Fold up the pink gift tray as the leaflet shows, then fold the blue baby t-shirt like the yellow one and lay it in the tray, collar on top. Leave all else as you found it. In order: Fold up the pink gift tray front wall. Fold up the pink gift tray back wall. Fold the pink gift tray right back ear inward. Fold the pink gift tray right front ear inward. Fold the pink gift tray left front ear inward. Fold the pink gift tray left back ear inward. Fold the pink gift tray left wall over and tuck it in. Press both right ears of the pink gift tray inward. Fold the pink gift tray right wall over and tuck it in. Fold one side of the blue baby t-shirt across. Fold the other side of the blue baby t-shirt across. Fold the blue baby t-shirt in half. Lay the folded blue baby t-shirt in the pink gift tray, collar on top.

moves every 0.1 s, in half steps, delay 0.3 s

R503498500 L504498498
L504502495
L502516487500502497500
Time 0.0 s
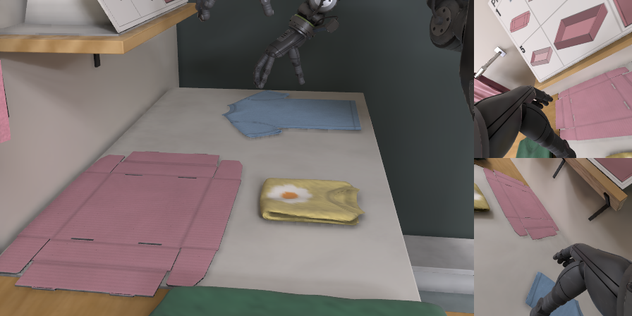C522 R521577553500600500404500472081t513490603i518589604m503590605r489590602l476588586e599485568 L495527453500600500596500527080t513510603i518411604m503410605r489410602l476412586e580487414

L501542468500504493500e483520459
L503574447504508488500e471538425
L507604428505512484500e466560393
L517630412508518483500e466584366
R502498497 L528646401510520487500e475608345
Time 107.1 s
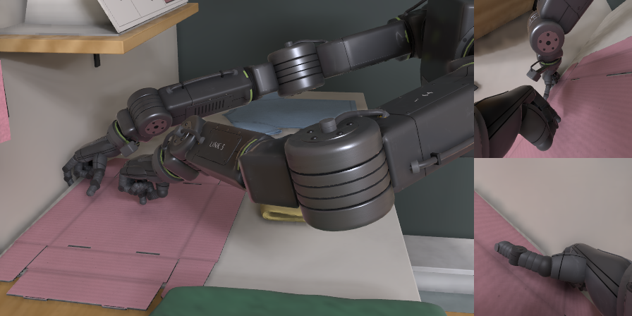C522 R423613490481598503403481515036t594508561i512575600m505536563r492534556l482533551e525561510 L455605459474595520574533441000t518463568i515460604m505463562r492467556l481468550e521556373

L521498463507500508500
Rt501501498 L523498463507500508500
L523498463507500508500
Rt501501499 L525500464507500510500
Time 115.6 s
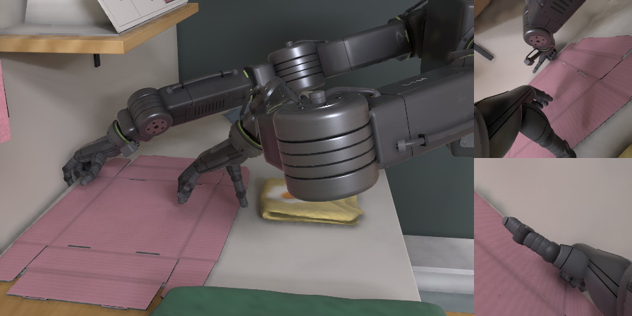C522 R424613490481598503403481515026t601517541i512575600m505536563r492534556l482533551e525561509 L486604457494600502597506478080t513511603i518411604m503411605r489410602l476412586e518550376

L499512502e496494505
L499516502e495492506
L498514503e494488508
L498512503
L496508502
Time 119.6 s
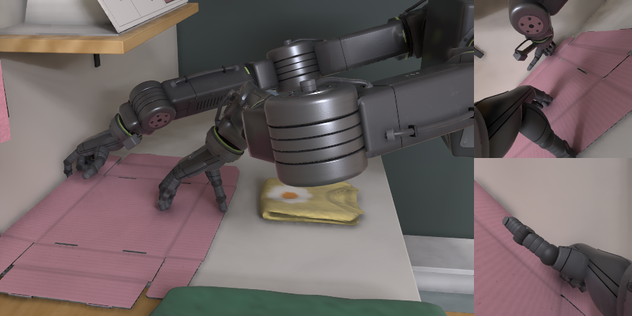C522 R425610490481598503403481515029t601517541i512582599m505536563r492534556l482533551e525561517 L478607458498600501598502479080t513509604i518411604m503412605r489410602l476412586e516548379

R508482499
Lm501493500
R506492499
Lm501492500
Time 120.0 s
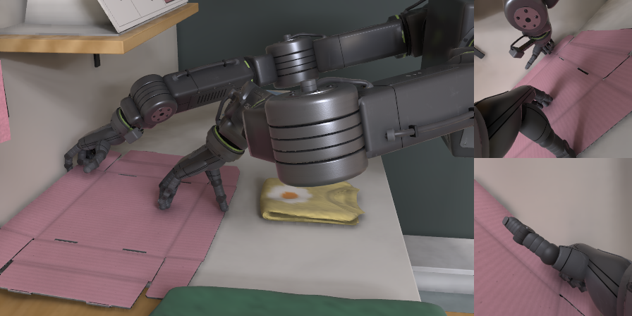C522 R426607490481598503403481515030t601517541i512583599m505536563r492534556l482533551e524559520 L478606458497600501598503479080t513510603i518411604m503413605r489410602l476412586e516548379

hold
hold
Lm501491500
R504496498
R506496499 Lm502490499
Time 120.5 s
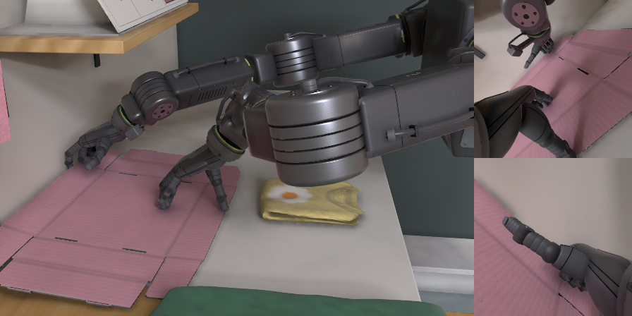C522 R426606490481598503403481515031t601517541i512584599m505536563r492534556l482533551e524559521 L478606458497600501598503479080t513510603i518411604m503412605r489410602l476412586e516548379

R508492499
R510490497500500500500 Lm502489499
R512486497
R515484497498500499500 Lm501488499
R518482496500500497500
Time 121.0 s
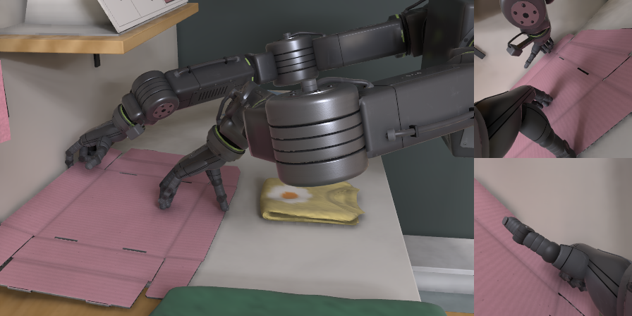C522 R427605490482598503403481515032t601517541i512586598m505536563r492534556l482533551e524559522 L478606458497600501598503479080t513510603i518411604m503413605r489410602l476412586e516548379

R519482495498498496500 Lm501487498
R521482496499498494500 Lm501486498
R522482494
R522484494499500494500 Lm501485497
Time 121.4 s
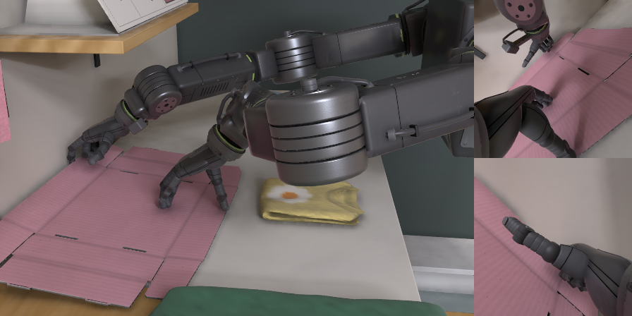C522 R429603490484599503403483516033t601517541i511590597m505536563r492534556l482533551e524558525 L478606458497600501598503479080t513510603i518411604m503414606r489410602l476412586e516548379

R520486493499500494500 L500514500m501485497
R516488495
Lm500495500
Lm500500501
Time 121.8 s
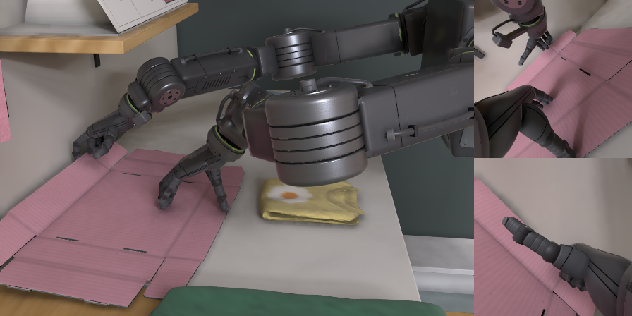C522 R432601490487599502402487516032t601517541i511587598m505536563r492534556l482533551e524557527 L478607459498600501598503479080t513510603i518411604m504402603r489410602l476412586e516549380

R506496495 Lm500502502
Lm500504502
Lm500506502
Lm500508502
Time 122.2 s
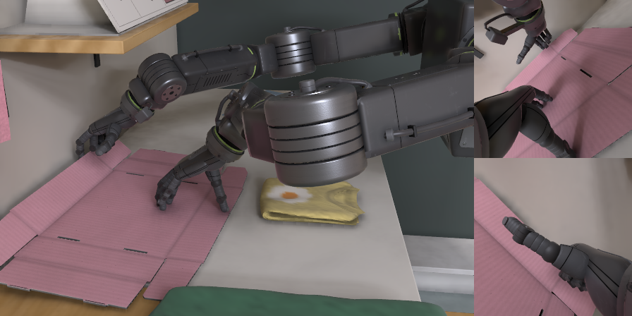C522 R433600489488599502402488516032t601517541i511586598m505536563r492534556l482533551e524557528 L478607459498600501598502479080t513510603i518411604m504400603r489410602l476412586e516549380

Lm500508502
Lm500507501
R499502504500502500500 Lm499509502
R495504506500504500500 Lm499510502
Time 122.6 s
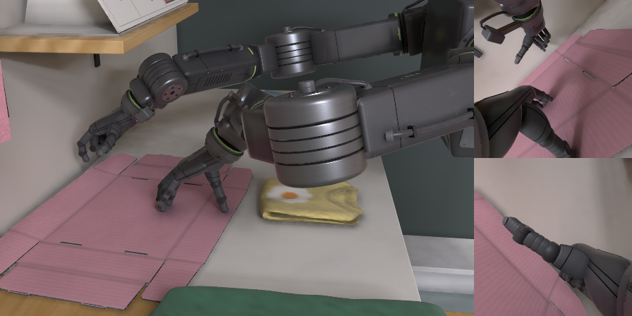C522 R433600489488599502402488516027t601517541i512577599m505536563r492534556l482533551e524557528 L477607458499600501598501478080t513511603i518411604m504404604r489410602l476412586e516549380

R491506506499504502500 Lm499511502
R486510505500504503500 Lm499512502
R482516504501502506500 Lm500512502
R482520504502500507500 Lm500512502
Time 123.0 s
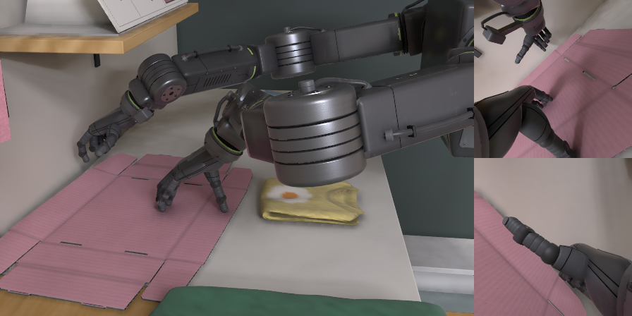C522 R432601489488599502402487517027t601517541i512577599m505536563r492534556l482533551e524557527 L477607459499600500598501478080t513511603i518411604m503406604r489410602l476412586e516549380

R483520502502500507500 Lm500512502
R485518503502500507500 Lm500512502
R488516503500500507500 Lt500498500m500512502
R490514503500500507500 Lm500512502
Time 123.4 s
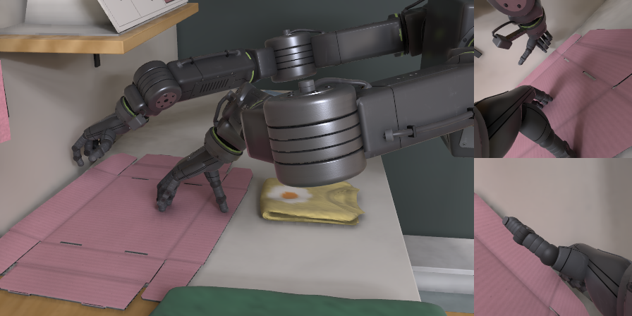C522 R429604490485599503403484518027t601517541i512577599m505536563r492534556l482533551e524558523 L477607459499600500598501478080t513511603i518411604m503408604r489410602l476412586e516549380

R493510502
Lt499499500m500512502
Lm500512503
hold
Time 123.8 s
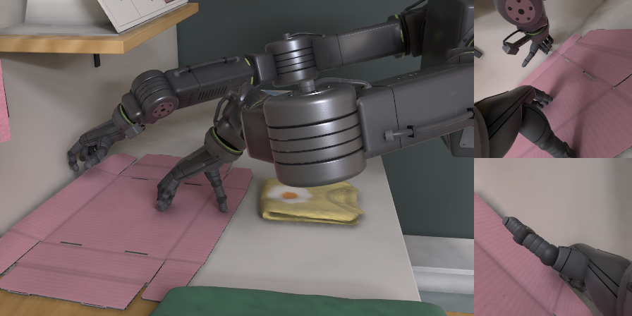C522 R427606490482598503403481518027t601517541i512577599m505536563r492534556l482533551e524559521 L477607459498600501598502478080t513510603i518411604m503410604r489410602l476412586e516548380

hold
Lt500501500
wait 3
R504492501 L504496498500500497500t500491501i500503501m500509500r500504500l500502501
R504486501502500501500 L503486500498500499500t500486501i500509501m500511500r500509500l501507504
R504480501500500503500 L501474498499500502500t500484501i500511501m500511500r500512500l501508504
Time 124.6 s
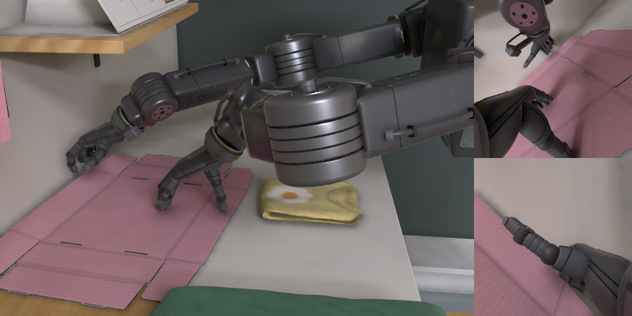C522 R426606490481598503403481518027t601517541i512577599m505536563r492534556l482533551e524559520 L477607459498600501598502478080t512510603i518411604m503410606r489410602l476412586e516548380

R504478501500500503500 L500468497502500504500t500486500i500512500m500511499r500511500l501507503e502482494
R504476501499500504500 L502468494502502507500t500494501i500511500m500511500r500511500l500509503
R506476499501498506500 L504474491502504507500t500494500i500511500m500510500r500511500l500508502
R507478498501496508500 L508480483501506508500t501484498i500507500m500503500r500507500l500508501
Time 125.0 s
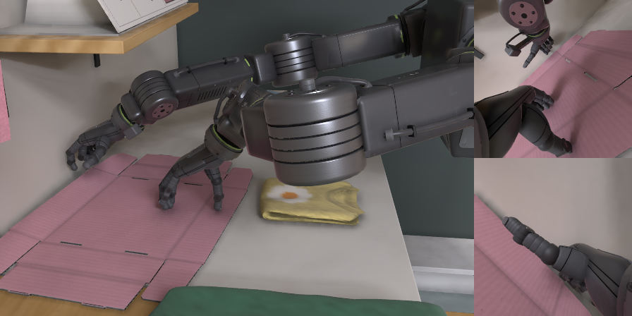C522 R426605490480598504404480518027t601517541i512577599m505536563r492534556l482533551e524558522 L477605458498600500598502478062t512496604i518421605m503422606r490420602l477419589e516547379

R507478498501494508500 L511482476501506508500t500498500i500501500m500502500r500501500l500504500
R508478499501494508500 L516484469501506508500t500497500i500503500m500502500r500502500l500503500
R508478499501494508500e500492523 L521484463503506510500t500506501i500501500m500502500
R510480497503494510500 L524486458504506508500
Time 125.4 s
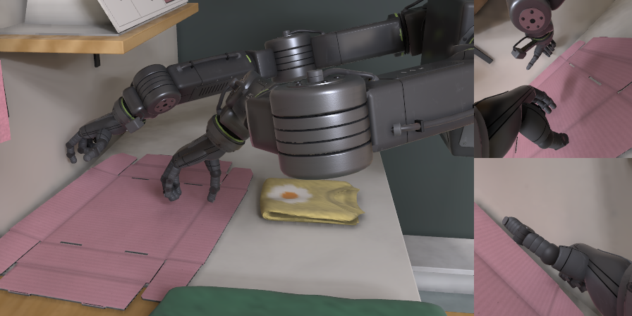C522 R427601490477597504404477516027t601517541i512577599m505536563r492534556l482533551e524558525 L477601456493600502597507476039t513484604i518432605m503432605r490431602l477429592e518545375

R508482496500494510500 L528488453502506507500l500501500
R508484496501494508500 L529492449502506507500
R508486499501494508500 L530494450502506507500
R508486499501496508500 L530496450501506506500e550496448
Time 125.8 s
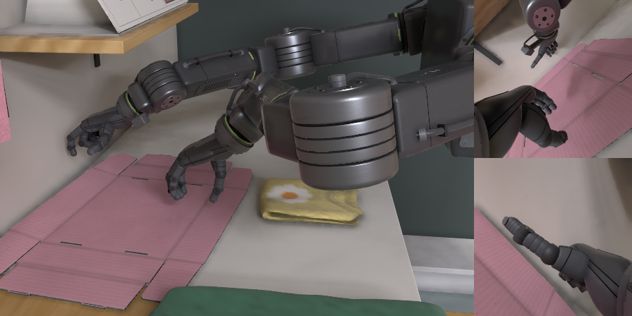C522 R427598489472596504405472513027t601517541i512577599m505536563r492534556l482533551e524557529 L480598450488599504595512473041t513487605i518433605m503433605r490433602l477431592e524545367

R508490499500496507500 L528498456501504506500e544496458
R506492499 L520498470
L511498486500502503500
hold
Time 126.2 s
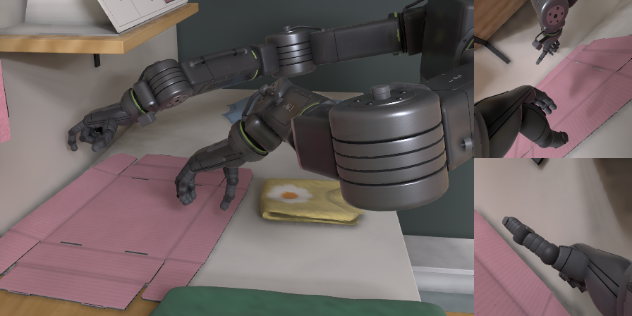C522 R428595488467594504406466510027t601517541i512577599m505536563r492534556l482533551e525557532 L485597440484599505594517470042t513488605i518433605m503433605r490433602l477431592e532545358

L503500500
hold
hold
hold
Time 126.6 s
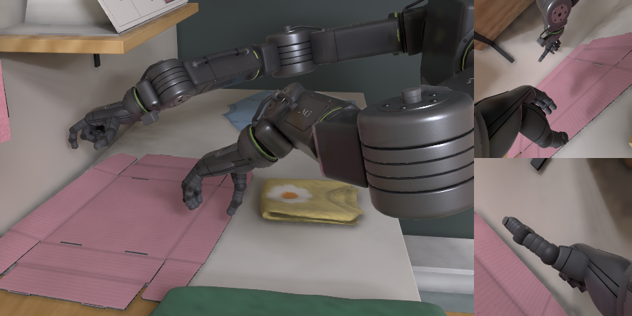C522 R428595488466594503406466509027t601517541i512577599m505536563r492534556l482533551e525557533 L486597438483598506593518469042t513488605i518433605m503433605r490433602l477431592e534545356

hold
R503498502
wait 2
Rt500500501l501500500
R503500502t499508504i501506500m500500505r500500501
Rt492529511i503519498m499509526r499500515l501500504
Rt476549517i505536488m498545542r497519538l497505522
R503498502t454558518i508532487m498582524r495562540l490529536
Rt456544512i507520488m500583497r494585512l482560523
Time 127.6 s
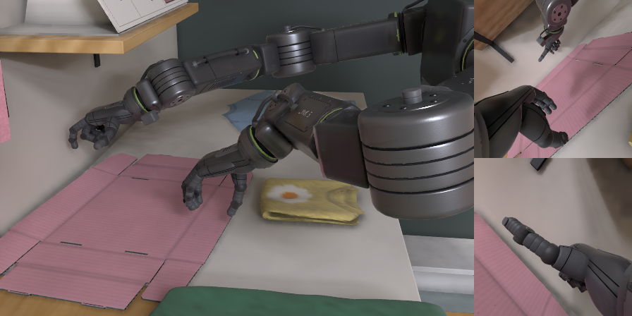C522 R429595488466594503406466509025t601521543i513580600m505536566r492534557l483533551e525557533 L487597438483598506593518469042t513488605i518433605m503433605r490433602l477431592e534545356

Ri504509494r496569489l487565503
Ri502507494m501514492r499526488l497545487
Rt496499504i498496504m501510493r500504497l501516489
Rt495490509i496473516m500479504r501489506l502498501
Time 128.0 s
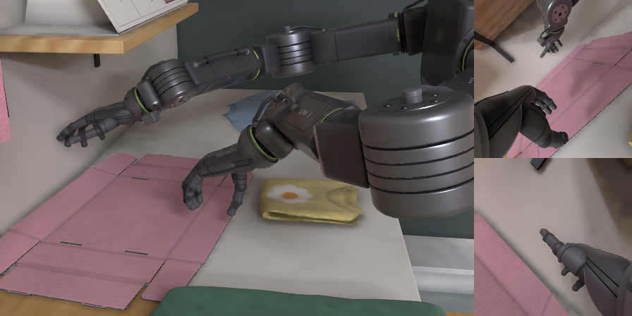C522 R429595488466594503406466509016t560580562i519611590m503607602r486602597l467572588e525557533 L487597438483598506593518469042t513488605i518433605m503433605r490433602l477431592e534545356

Rt490478511i493446519m501441490r503446505l506466513
Rt480468507i496439512m502433468r505426477l512438497
Rt472462496i499452501m502452460r505439459l513442475
Ri501475497r503474460l505465464
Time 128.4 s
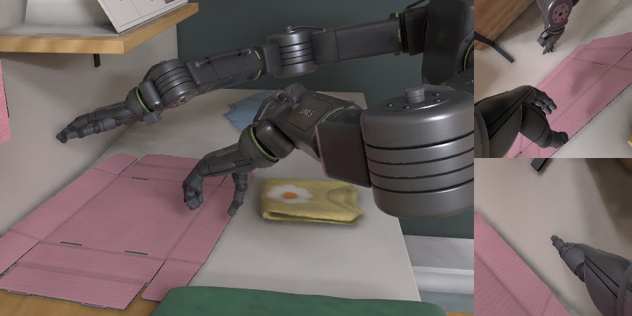C522 R429594488465594503407465509007t549580569i517599599m503599604r486605595l467597577e525557533 L487597438483598506593518469042t513488605i518433605m503433605r490433602l477431592e534545356

Rt487483496
Ri500496499m500499494r500500494
Rt498499499i500498499l501500497
Rt499499499i500498499r500500499 Lt500502500i500497500m500504498r500501500
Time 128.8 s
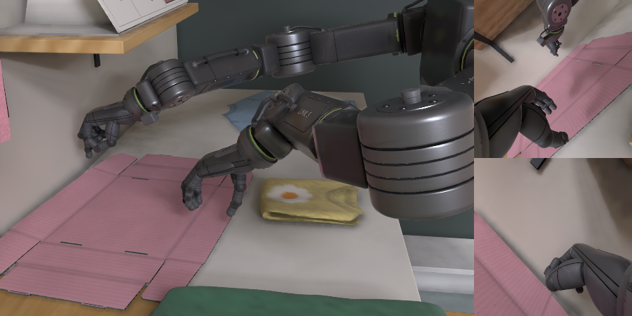C522 R429595488466594503407466509000t522541569i514544606m505537567r491534559l480533556e525557533 L487597438483598506593518469042t513488605i518433605m503433605r490433602l477431592e534545356

Rt499499499 Lt500509501i498489501m500518490r500512495l501506500
Ri500501500 Lt500517500i496482500m501528474r501528481l504524494
Rt499500500i500501501 Lt500519498i495482498m502525466r502531465l506535476
Lt500514497i497489497m502513471r502519462l504528463
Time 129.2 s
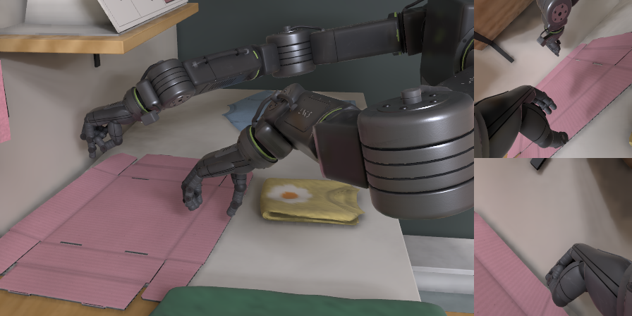C522 R429595488466594503406466509000t519537568i515539604m505537562r491534556l481532551e525557533 L486597438483598506593518469043t512490605i517429606m503439602r490436602l477432592e534545356

Lt500508498m501502484r501507474l502513468
Lm500500492r500501489l500501481
Lm500500496
Lt500493501i500502500r500500497l500499497
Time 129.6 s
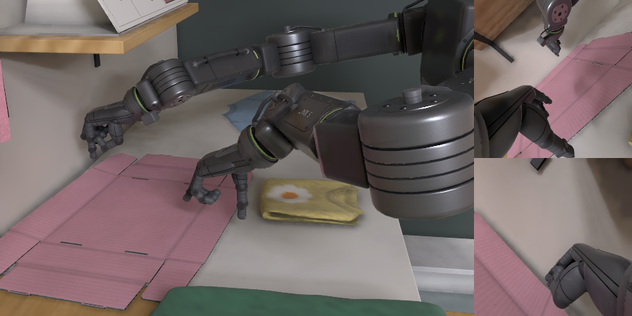C522 R429595488466594503406466509000t518537568i515540604m505537562r492534556l481532551e525557533 L487597438483598506593518469058t513509603i513414605m505464567r492466561l482468558e534545356

R500500503 L503500500t501489499i500507497
R499502502 L501504498t500486494i500511491m500500499
R498504503500500503500 L502506497t500487487i500509489
R498506503 L501508496500498503500t500490488i500509488
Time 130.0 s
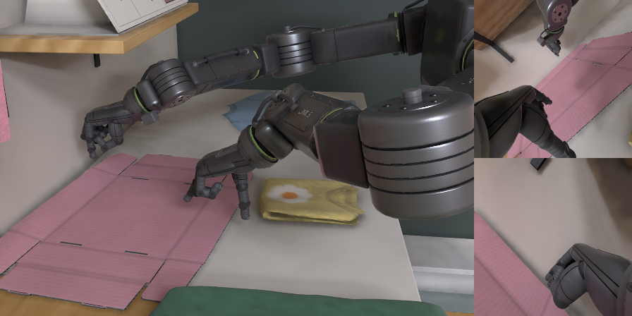C522 R428595489466594503406466509000t518537568i515540604m505537562r492534556l481532551e525557533 L487597438483598506593518469051t513505604i513418606m505463563r491466557l482467551e534545356

R496506505500500503500 L501510496t500495497i500501499r500500499l500500499
R495508504500500503500 L502510497500498503500t500491500i501510498m500500498r500500498l500500498
R495508504501500506500 L502510497500498503500t500497498i500502497m500500501r500500499l501500500
R495508504 L501510496t500500497i500501496m500500501
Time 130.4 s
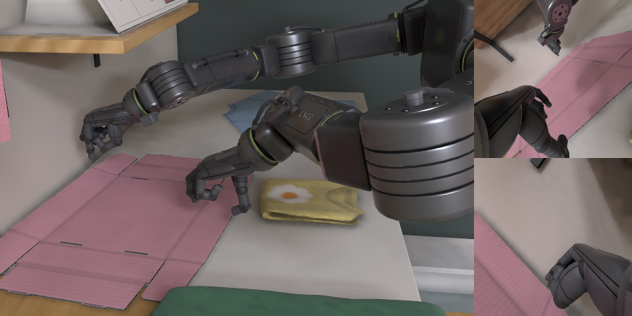C522 R428596489465594503407465509000t518537568i515540604m505537562r492534556l481532551e525557532 L486599437482598506593518469031t513491592i513431594m505463562r492466556l482467550e535545355

R495508504 L501512496500498503500t500502497i500498498m500500501r500500501l500500501
R495508504500500503500 L501512496500498503500t500501499
R495508504499500504500 L501512496500498503500
R495508504 L501510496500498503500
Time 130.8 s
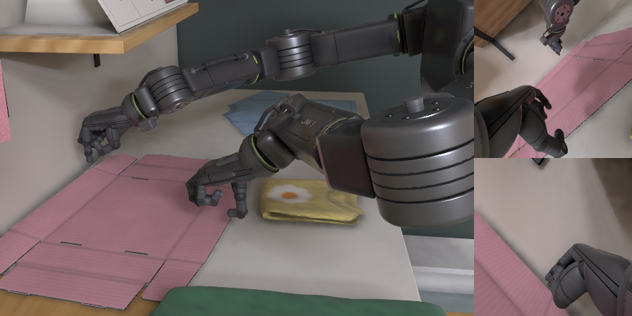C522 R426597489463593504408463509000t518537568i515540604m505537562r492534556l481532551e525559531 L486600437481598506593520470027t513488591i513433592m505463563r492466555l482467550e536547355

R496508505499500504500 L501510496500498503500
R496508505502500504500 L501510496
R498506503 L501508496500498503500
R498506503500500503500 L501508496
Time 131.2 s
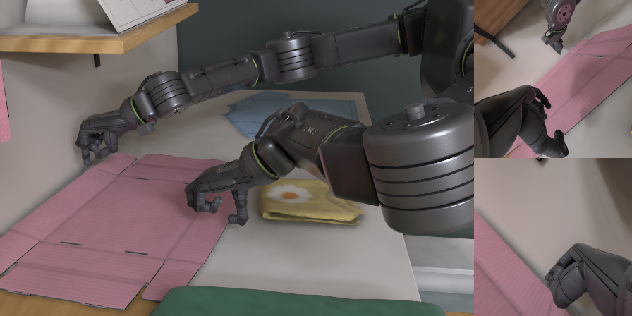C522 R425599489461592503408461509000t518537568i515540604m505537562r492534556l481532551e525560530 L486603436480598506594521471027t513488591i513433592m505463563r492466556l482467550e536548355

hold
L503502500
R502498501
hold
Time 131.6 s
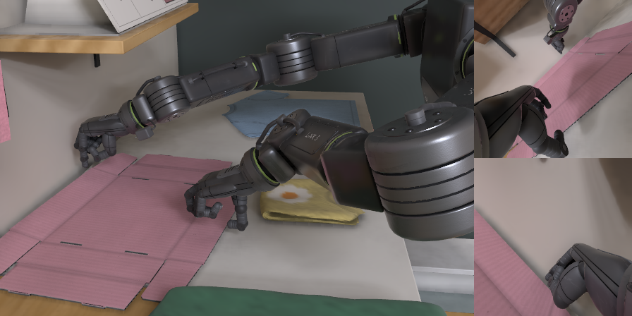C522 R424600490460591504409460509000t518537568i515540604m505537562r492534556l481532551e525560529 L486604435479597506593522472027t513488591i513433592m505463563r492466556l482467550e537549354

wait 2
R503500502 L502500501502500504500
R503504502 L502502501502500507500
R502506501 L502504501503500510500
R502508501 L502506501503500512500
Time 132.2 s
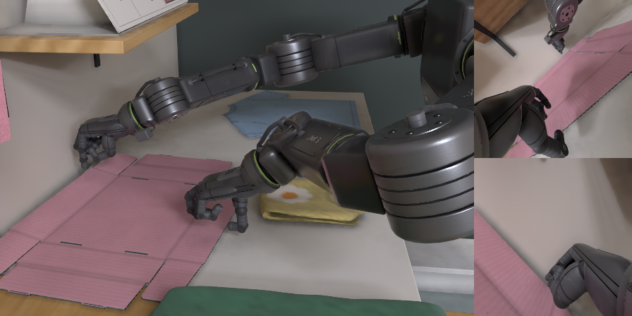C522 R424600490460591504409459509000t518537568i515540604m505537562r492534556l481532551e525560529 L486605435478597506593523473027t513488591i513433592m505463563r492466556l482467550e537549354

R502508501 L502506501503500515500
R503508502 L502508501503500515500
R503508502 L502508501503500515500
R503508502 L502508501505500514500
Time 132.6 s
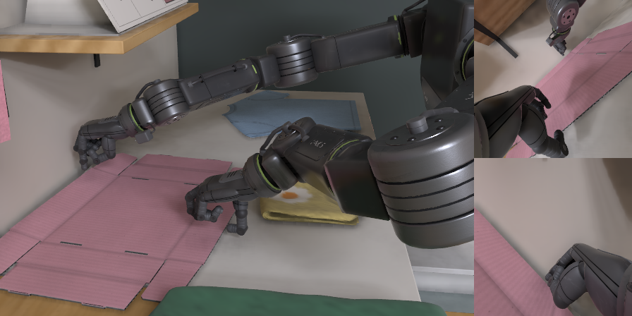C522 R424602490460591504409459509000t518537568i515540604m505537562r492534556l481532551e525561529 L485605435473596508592528473027t513488591i513433592m505463563r492466556l482467550e538551354

R502508501 L502506501505500514500
R502506501 L502504501504500511500
R502508501 L503502502
R503508502 L503502502502500504500
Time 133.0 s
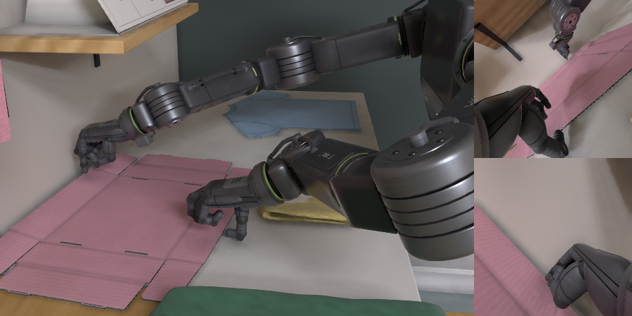C522 R424603490460591504409459509000t518537568i515540604m505537562r492534556l481532551e525562528 L485607435465593510589536474027t513488591i513433592m505463563r492466556l482467550e539553353

R503510502
R503510502
R502508501 L502498501
R502506501
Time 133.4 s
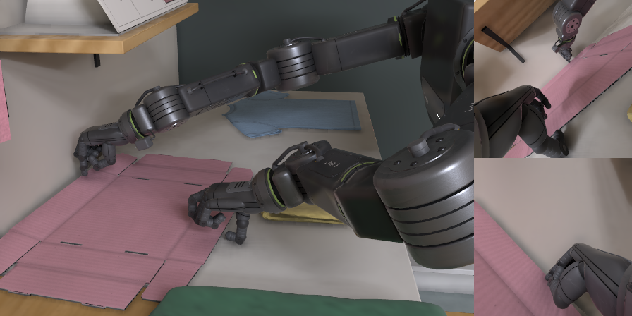C522 R423605490460591504409459509000t518537568i515540605m505537562r492534556l481532551e526563528 L485607435461591512588540474027t513488591i513433592m505463563r492466556l482467550e540554353

R503504500
R504504501i499500500
hold
hold
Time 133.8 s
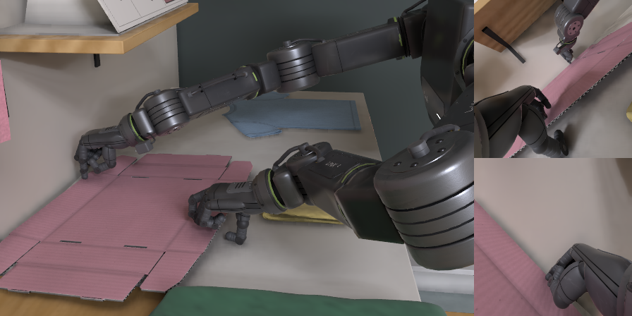C522 R423606490460591504409459509000t518537568i515541605m505537562r492534556l481532551e526563527 L485607435461591512588541475027t513488591i513433592m505463563r492466556l482467550e540554353

Ri500498499
hold
hold
Ri499500500 L496498502
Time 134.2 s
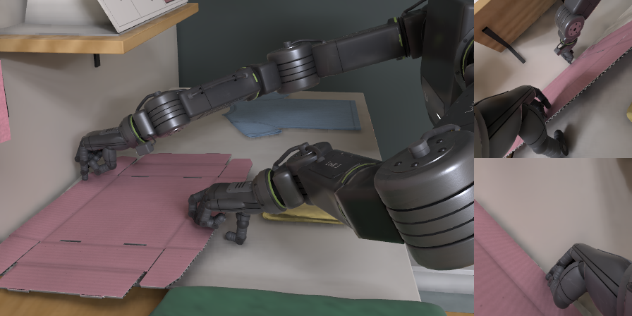C522 R424607490460591504409459509000t518537568i514541605m505537562r492534556l481532551e526564527 L485607435461591512588541475027t513488591i513433592m505463563r492466556l482467550e540554353

L490498503
L485498503
Ri500499499 L480498503
Ri500498499 L479498501e488494509
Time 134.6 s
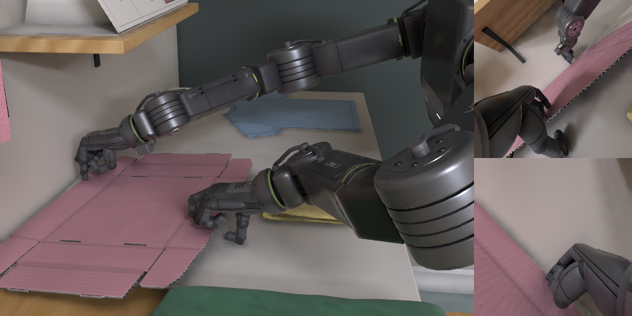C522 R424607490460591504409459509000t518537568i514541605m505537562r492534556l481532551e526564527 L485607435461591512588541475027t513488591i513433592m505463563r492466556l482467550e539554353

Ri500499499 L480498503e487494510
Ri499501500 L482498504
Ri500497499 L485500503
L489498502
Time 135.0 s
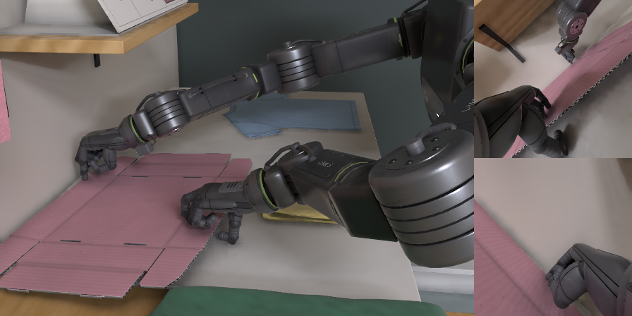C522 R424607490460591504409459509000t518537568i514541604m505537562r492534556l481532551e526564527 L481607435461591512588541475027t513488591i513433592m505463563r492466556l482467550e538553354

Ri501496498
Ri500498499
Ri500498499
Ri500499500
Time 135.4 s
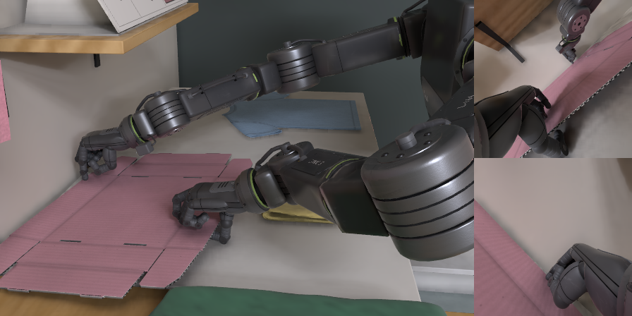C522 R424607490460591504409459509000t518537568i515540604m505537562r492534556l481532551e526564527 L478607435461591512588541475027t513488591i513433592m505463563r492466556l482467550e537553355

Ri501494498
R504492501i500497499
R510476500i501495498
R514468498500496500500i501495498
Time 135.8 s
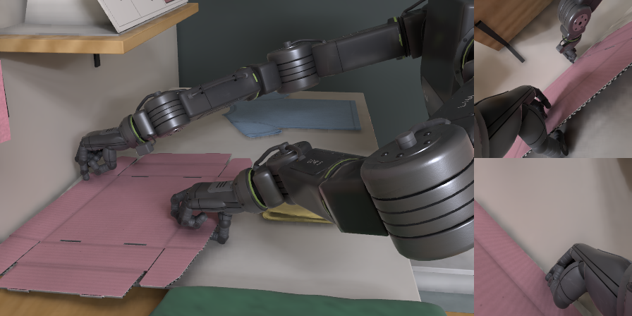C522 R424607490460591504409459509000t518537568i515539604m505537562r492534556l481532551e526564527 L478607435461591512588541475027t513488591i513433592m505463563r492466556l482467550e537553355

R520470497500488500500i500500501 L503498502
R522478494501482498500i499505502e503486535
R527482491500476497500e503484540
R529484485500472497500i499503501
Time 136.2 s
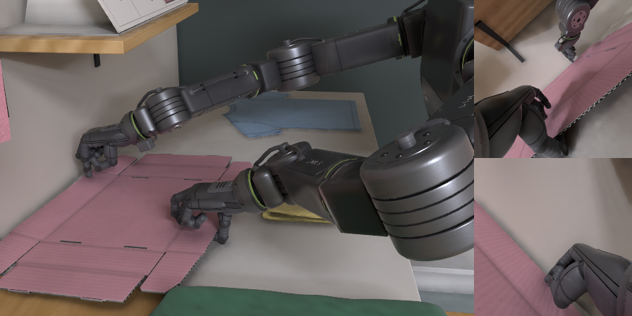C522 R425603489460591503409459507000t518537568i516534602m505537562r492534556l481532551e526562531 L478607435461591512588541475027t513488591i513433592m505463563r492466556l482467550e537553355

R532486484500470497500i499504501
R533488480500468497500i500501501
R535490477500466497500i500501500
R537490475500466497500i500501500
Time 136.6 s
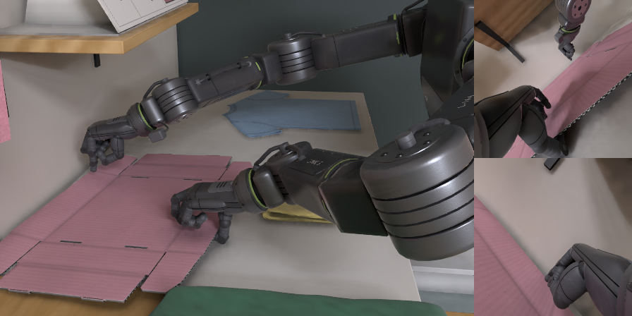C522 R429601487460592498408460495000t518537568i515538604m505537562r492534556l481532551e527560537 L478607435461591512588541475027t513488591i513433592m505463563r492466556l482467550e537553355

R536490472501464496500
R537492471501464496500
R539494472501464496500
R539496472500462497500
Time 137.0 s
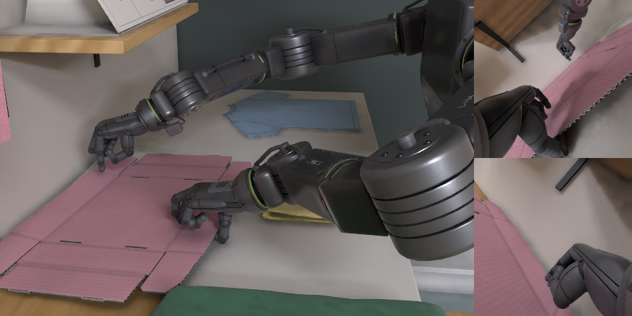C522 R435599482463593491411462475000t518537568i515539604m505537562r492534556l481532551e528558543 L478607435461591512588541475027t513488591i513433592m505463563r492466556l482467550e537553355

R539496472500462497500
R541498473500462497500
R541500473500462497500e498466509
R541500473500462497500
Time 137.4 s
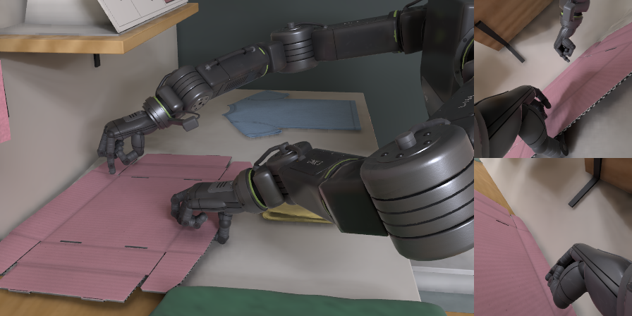C522 R441599477468593484417464457000t518537568i515540604m505537562r492534556l481532551e528555546 L478607435461591512588541475027t513488591i513433592m505463563r492466556l482467550e537553355

R541500473501462498500
R541500476501462498500
R539500475501464498500
R539502475501464498500
